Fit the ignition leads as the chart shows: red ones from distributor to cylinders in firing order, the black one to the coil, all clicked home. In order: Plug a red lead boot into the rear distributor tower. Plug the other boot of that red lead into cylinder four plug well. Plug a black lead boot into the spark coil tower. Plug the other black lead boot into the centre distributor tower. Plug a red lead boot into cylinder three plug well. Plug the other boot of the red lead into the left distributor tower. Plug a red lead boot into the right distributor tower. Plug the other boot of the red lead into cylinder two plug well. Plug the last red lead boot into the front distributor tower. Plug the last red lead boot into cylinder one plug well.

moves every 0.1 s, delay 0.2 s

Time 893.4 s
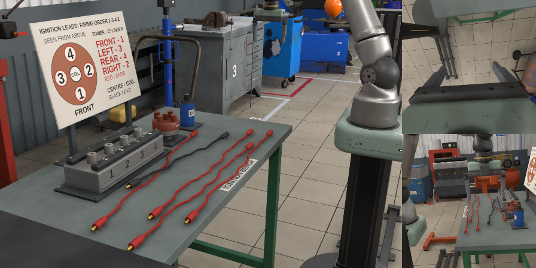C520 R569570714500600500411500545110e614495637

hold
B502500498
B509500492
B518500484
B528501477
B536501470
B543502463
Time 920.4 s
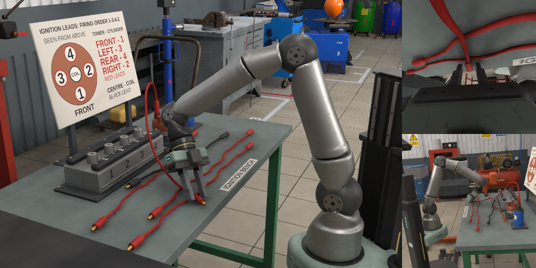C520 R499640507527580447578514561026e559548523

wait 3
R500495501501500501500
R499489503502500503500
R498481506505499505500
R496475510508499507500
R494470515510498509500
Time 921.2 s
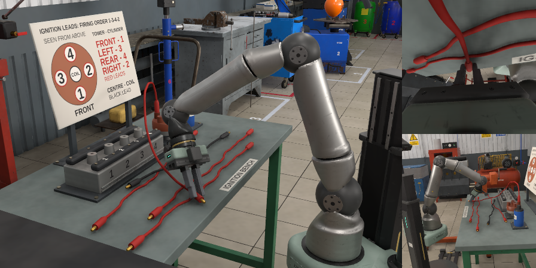C520 R498638507526581448578515561016e561547521

R491468521512498511500
R487471525513498512500
R485474529513498513500
R483478532513498513500
R482480533514498513500
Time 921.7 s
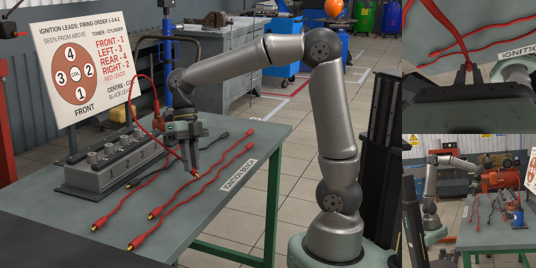C520 R494622517511593466573516567016e572544515

R480483534514498512500
R480485535514498512500
R480487535513498513500
R479488535513498513500
R478490536514498513500
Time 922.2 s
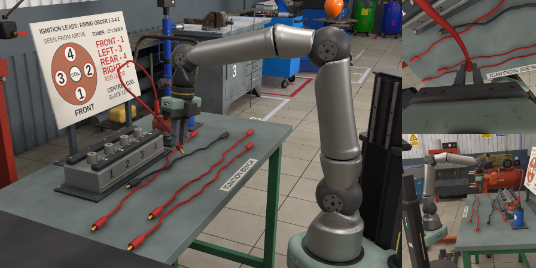C520 R483612535488599491566515574016e576543513

R478492537514498513500
R478494537514498513500
R477495536513498513500
R477496535513498513500
R476498536514498513500
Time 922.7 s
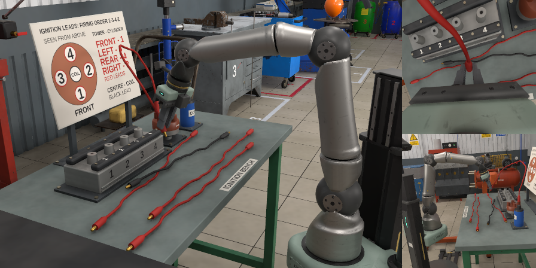C520 R471607555464592514559511580016e576543514

R475502535514498513500
R475504534513498512500e490503512
R476506529512498511500
R479508525510498510500
R485507516507499507500
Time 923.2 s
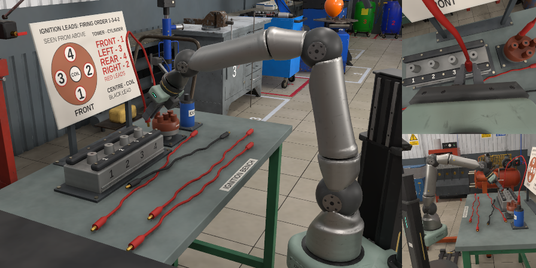C520 R457606575443575533554504584016e572544518

R491506510504500504500
R495503503
R499501501
hold
hold
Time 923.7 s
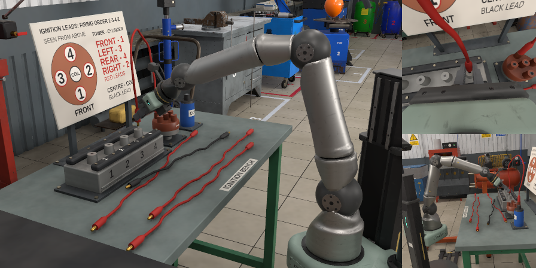C520 R450609583435564540552500585016e567546522

hold
hold
hold
R500503500
R500507499499500500500
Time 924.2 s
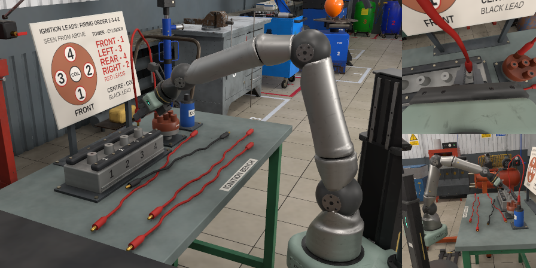C520 R450609583435564540552500585016e567546522

R500509499
R500509500
R499511500
R500513500
R500515500
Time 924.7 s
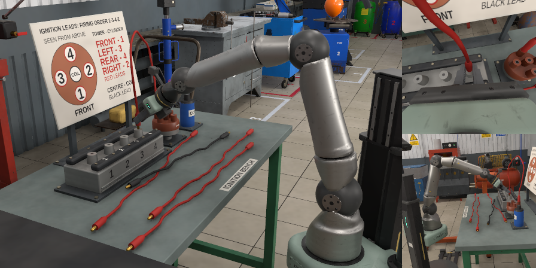C520 R450612583435564540552501585016e566546522

R500515500
R500515500
R500510500
R500505500
R500500500
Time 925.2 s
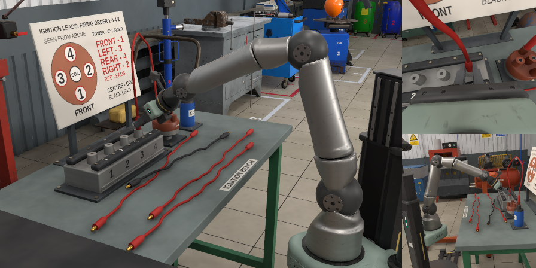C520 R450615583433563540552501585016e565546522

R500499500
hold
hold
hold
R500498500500500500510
R500499500500500500509
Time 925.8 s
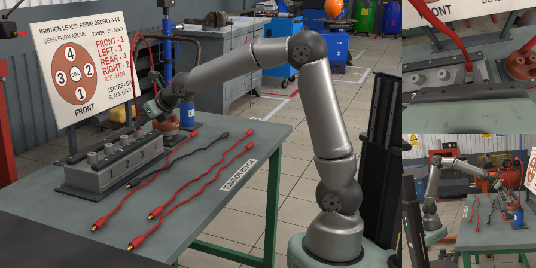C520 R450615583435565540552501585016e565546522

hold
hold
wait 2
R504496498
R508491496500499499500
R514484494501497496500
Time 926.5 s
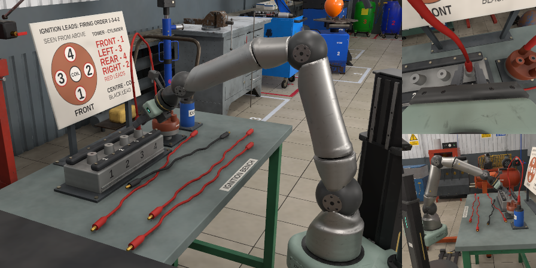C520 R450615583435565540552501585025e565546522

R518480493501496493500
R523476493502494490500
R526476494503492487500
R528477496503490485500
R528478499503490484500
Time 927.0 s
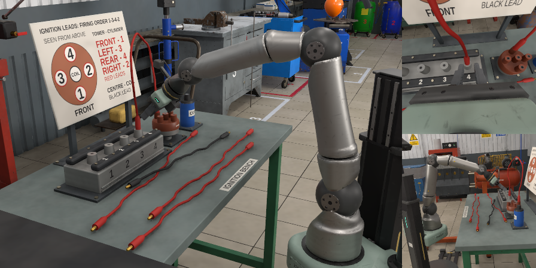C520 R458606580439570537547494588025e573544519

R529482503503490484500
R530484507504490484507
R530487510504491483500
R531490512503491483500
R531494516503491484500
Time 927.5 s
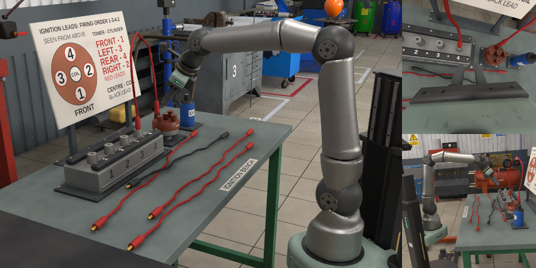C520 R474594580454583533525477594032e579542515

R530497518503490484500
R529500520504490484500
R528503522504491484500
R527505522504491484500
R526508522503491484500
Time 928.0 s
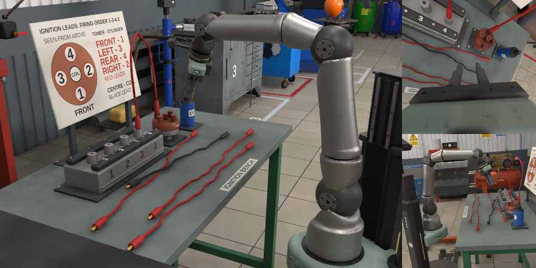C520 R493591590478592533495466594032e578543518

R524511522503491484500
R522514523504490484500
R521515523504490484500
R520517523504491484500
R518520523504491484500e495504513
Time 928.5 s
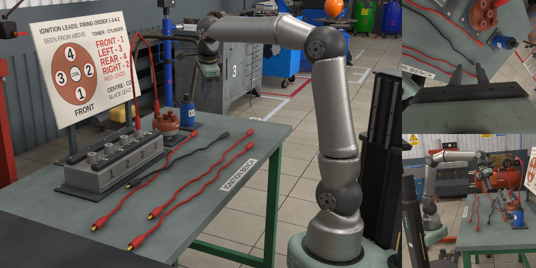C520 R506597603499593537467465588032e575544523

R517521521503490484500
R515523521503490485500
R513525519504491485500
R512527517504491484500
R510528516504490484500
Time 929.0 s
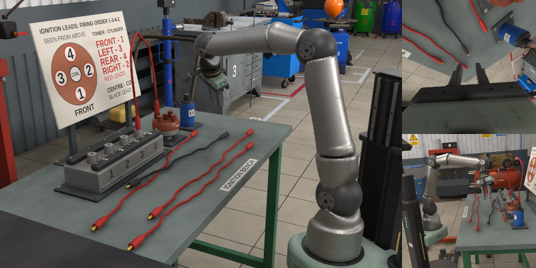C520 R515607614517588544444472578032e572546528

R508530514504490485500
R507532512504491485500
R505532509503493487500
R503529507502494491500
R502521505501496494500
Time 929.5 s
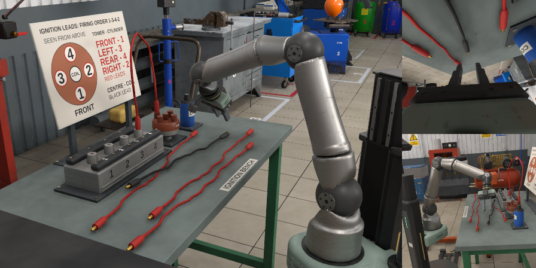C520 R520623623533577555425486565032e565549534

R501514503501498497500
R500507501
R500502500
hold
hold
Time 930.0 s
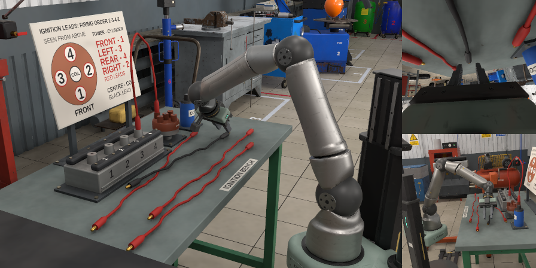C520 R521634625537572559420493559032e561551538

R500503500
R500506500
R500510501
R500513501
R500512501
R500508501
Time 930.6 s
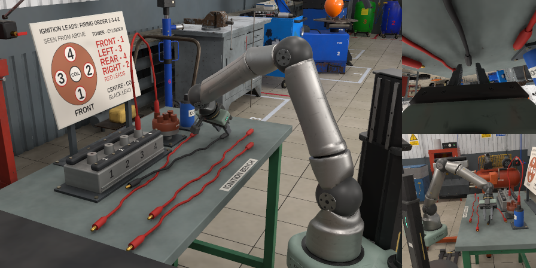C520 R521637625537572559420492559032e560552538

hold
hold
R500500499500501500469
hold
hold
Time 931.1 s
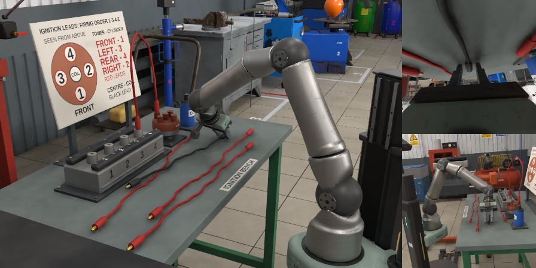C520 R521640626537572559420493559032e559553540

hold
hold
hold
R502497503500500501500
R506493507499501503500
R511489511497503507500
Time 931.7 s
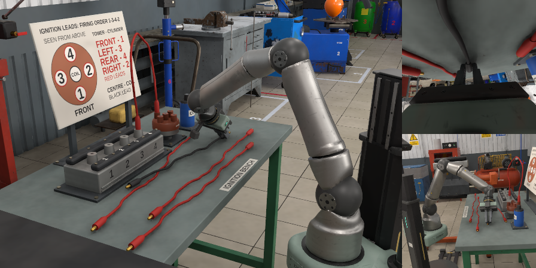C520 R521640626537572559420492560015e559553540

R515485514496505510500
R517480518495507513500
R518478520494507515500
R518477520493508516500
R516476520493508516500
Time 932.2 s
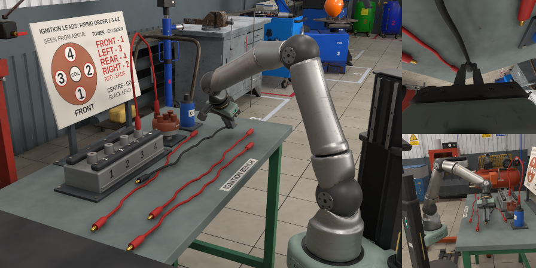C520 R528632633529582550428484568015e565551540

R514476521493508516500
R513475521494508516500e516502513
R510475521494508516500
R508474521494508516500
R502474520493507516500
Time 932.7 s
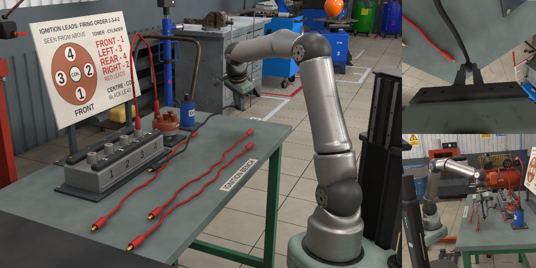C520 R536619645509593536446474580015e574551545

R498474519493507516500
R492475518494508516500
R485476516494508516500
R478479513493508516500
R473483510494508516500
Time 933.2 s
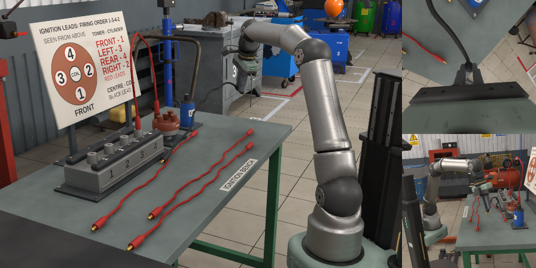C520 R535604655484596524468472590015e577556556

R469487507494508516500
R467491504494508516500
R465495502493508517500
R464496499493508517500
R464499499494508516500
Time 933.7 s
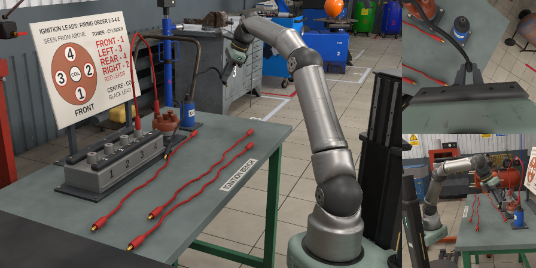C520 R518596659459590517490477597015e575564567

R464501497494508516500
R464503496494508516500
R465504496494508516500
R467505496494507515500
R472506497495506513500
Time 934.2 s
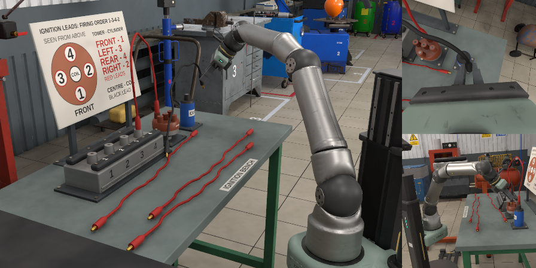C520 R498597658436575514510490599015e574565568

R480504497497504509500
R488502498498503505500
R494501499
hold
R500500500
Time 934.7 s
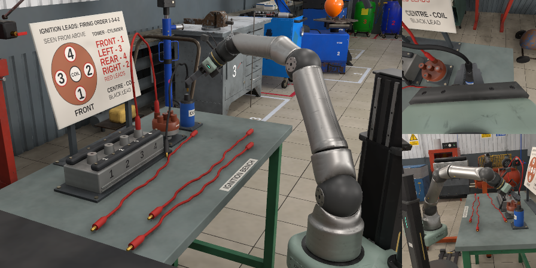C520 R486599656425564515520500598015e574565568

hold
hold
hold
hold
R500503500500500501500
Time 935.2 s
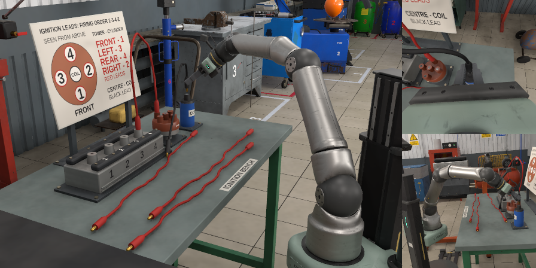C520 R486599656425564515520500598015e574565568

R500506500500500502500
R500508500
R500509499
R500511499
R500513500
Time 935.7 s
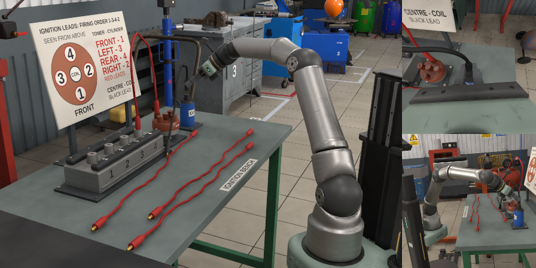C520 R486602656424563515520500598015e575565568

R500515500
R500515500
R499515500
R499510500
R499505500
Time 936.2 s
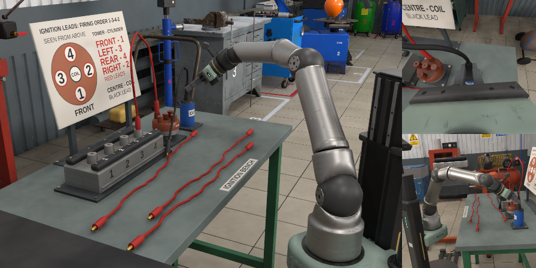C520 R486605656423561516520499598015e576564568

R499500500
R500499500
hold
hold
hold
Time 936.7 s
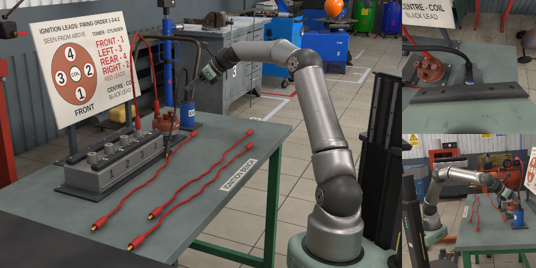C520 R486605656424563515520500598015e575565568

R500498500500500500510
R500498500500500500509
hold
R500501500
hold
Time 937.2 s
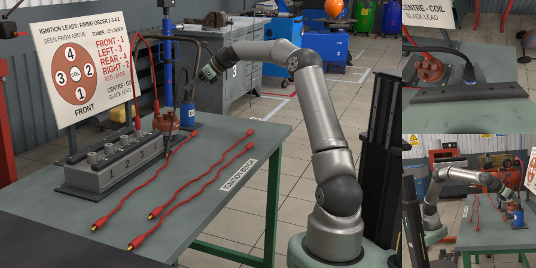C520 R486605656424563515520500598024e575565568

hold
R501499500
R504496499
R509491496499500499500
R516483492496500497500
R524477487494501496500
R529474478492501494500
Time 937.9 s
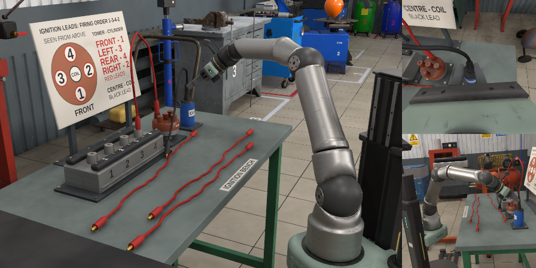C520 R489602655425564514520502598024e576564567

R529476469489502492500
R525483461488502492500
R521491454488502493500
R514501450488503494500
R507510448489503495500
